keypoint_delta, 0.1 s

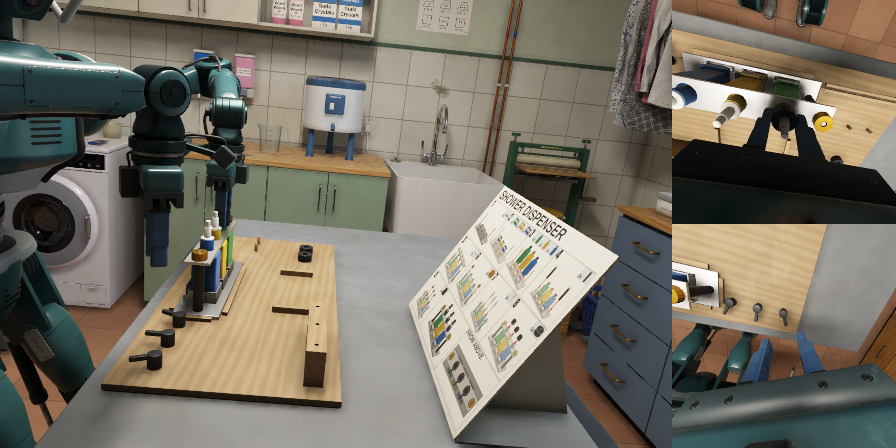R -215 243 671, 0 100 -1, 44 -1 -90, 35. L -201 290 1038, 0 100 0, 1 0 100, 32. Base. Camera 426, 3 26 97, 99 -10 0

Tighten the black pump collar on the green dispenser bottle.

R500500500 L499500499506500467494500533 B500500500
